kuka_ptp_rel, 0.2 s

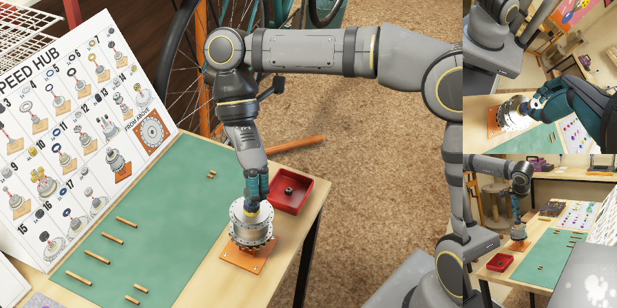R joints 25 25 50 85 12 99 -123, 375 139 151, 0 0 -100, -85 52 0, 19, tips 13 24 104, 20 55 105, 5 56 105. Torso joints 440. Camera 14 538 722, 53 -51 -68, -69 -72 1

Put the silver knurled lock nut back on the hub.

PTP_REL {A1 0.20, A2 0.22, A3 -0.18, A4 0.94, A5 -0.28, A6 -0.92, A7 -0.58}
GRIP(3.9)
